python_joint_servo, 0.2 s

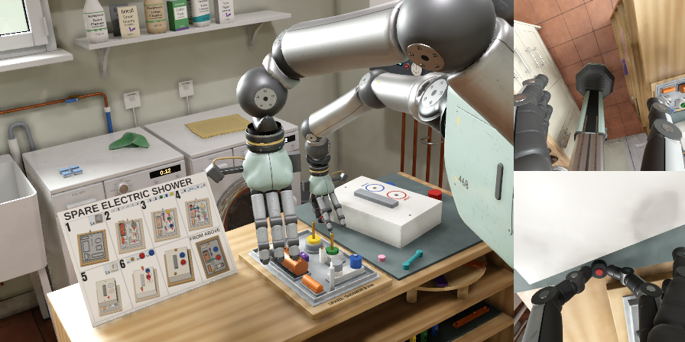R joints 39 86 -90 47 -48 30 -43, 213 -807 41, -1 3 -100, -27 96 4, 17, tips 0 -18 144, 23 94 136, 0 17 145, -23 93 137. L joints 138 3 -116 94 -63 46 -89, 484 -29 439, 0 0 -100, 0 -100 0, 126, tips 0 76 145, 23 -74 147, 0 -74 147, -23 -74 147. Torso joints 910. Base. Camera 604 825 903, -11 -92 -38, -99 15 -6
right.servo_j([0.676, 1.495, -1.565, 0.823, -0.831, 0.528, -0.754])
right.gripper.move(0.017)
right.move_thumb(0.000, -0.018, 0.144)
right.move_index(0.023, 0.094, 0.136)
right.move_middle(0.000, 0.017, 0.145)
right.move_ring(-0.023, 0.093, 0.137)
left.servo_j([2.402, 0.058, -2.031, 1.646, -1.101, 0.797, -1.556])
left.gripper.move(0.126)
left.move_thumb(0.000, 0.076, 0.145)
left.move_index(0.023, -0.074, 0.147)
left.move_middle(0.000, -0.074, 0.147)
left.move_ring(-0.023, -0.074, 0.147)
torso.move(0.910)
base.move(0.000, 0.000, 0.000)

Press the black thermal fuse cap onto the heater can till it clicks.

right.servo_j([0.747, 1.597, -1.512, 0.951, -0.945, 0.456, -0.768])
right.gripper.move(0.002)
right.move_thumb(0.000, 0.001, 0.136)
right.move_index(0.023, 0.087, 0.140)
right.move_middle(0.000, -0.012, 0.132)
right.move_ring(-0.023, 0.089, 0.140)
left.servo_j([2.402, 0.060, -2.030, 1.649, -1.100, 0.796, -1.555])
